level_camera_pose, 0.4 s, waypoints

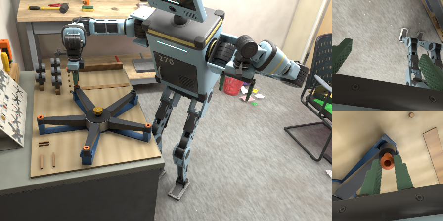R -377 805 1324, 0 100 0, -5 0 100, 22. L 349 655 1085, 0 100 0, -85 0 53, 110. Base. Camera 930, 5 58 81, 100 -9 0
R406701581500600500495500600022 L587664521500600500415500553110 B500500500

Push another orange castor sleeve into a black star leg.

R406703581500600500495500600000 B501501500
